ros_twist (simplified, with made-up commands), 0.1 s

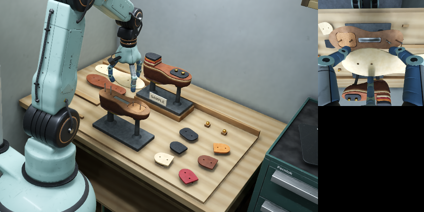R 379 64 236, 0 -1 -100, 50 86 0, 99, tips 0 -61 148, 49 27 147, -49 26 147. Base. Camera -554 -706 962, 69 45 -57, 59 -80 7

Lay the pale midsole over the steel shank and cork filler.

twist: {linear: {x: -0.068, y: -0.107, z: -0.001}, angular: {x: 0.00, y: 0.00, z: 0.00}}
gripper: {position: 0.084}
thumb: {thumb_x: 0.000, thumb_y: 0.000, thumb_z: 0.000}
index: {index_x: 0.000, index_y: 0.000, index_z: 0.000}
middle: {middle_x: 0.000, middle_y: 0.000, middle_z: 0.000}
cmd_vel: {linear: {x: 0.000, y: 0.000}, angular: {z: 0.00}}
